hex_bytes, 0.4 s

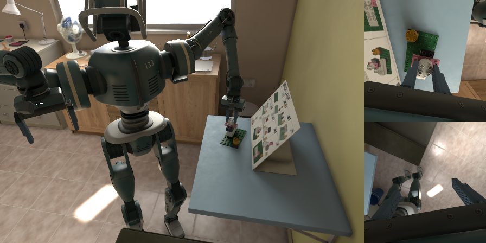R -384 415 555, 0 100 0, -90 0 -44, 110. L 220 736 1033, 0 100 0, -88 0 48, 29. Base. Camera 862, -3 58 81, 100 4 0

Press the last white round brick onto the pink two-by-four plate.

8008008008008008000007E3809867800800800FC9800800800
